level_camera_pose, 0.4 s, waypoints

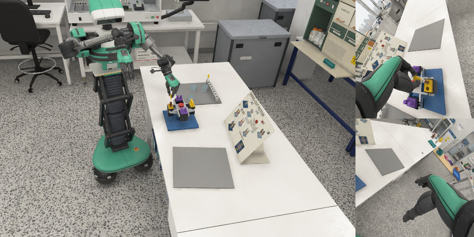R -238 791 1423, 0 100 0, 46 0 -89, 96, tips 15 -12 123, 21 106 124, 4 106 125, -13 107 122, -28 104 102. L 9 1016 1557, 2 100 1, -66 1 75, 3, tips 15 -33 124, 16 -58 126, 7 -45 63, -10 -43 56, -22 -42 51. Base. Camera 1245, 3 61 79, 100 -5 0
R440698606500600500546500411096t500500500i500500500m500500500r500500500l500500500 L502754639502600501434501575003t500500500i500500500m500500500r500500500l500500500 B500500500

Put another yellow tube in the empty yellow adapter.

L502762639500600500434500575000t501488497i502512496
